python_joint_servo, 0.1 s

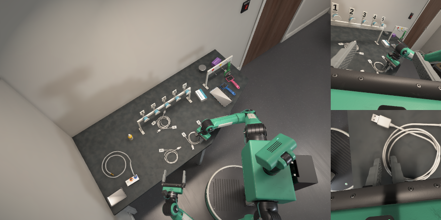R joints -16 40 4 129 -130 88 -25, 392 -331 815, 23 26 -94, 75 -66 0, 18. L joints 43 17 -19 102 -76 74 -26, 571 17 1188, -7 -99 -7, -96 5 26, 110. Torso joints 661. Camera 524 325 2578, 8 -47 -88, -100 -6 -6
right.servo_j([-0.283, 0.701, 0.068, 2.248, -2.264, 1.528, -0.439])
right.gripper.move(0.018)
left.servo_j([0.752, 0.289, -0.340, 1.784, -1.331, 1.289, -0.446])
left.gripper.move(0.110)
torso.move(0.661)

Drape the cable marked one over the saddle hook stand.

right.servo_j([-0.284, 0.699, 0.062, 2.241, -2.279, 1.517, -0.445])
right.gripper.move(0.014)
left.servo_j([0.753, 0.288, -0.341, 1.781, -1.332, 1.289, -0.446])
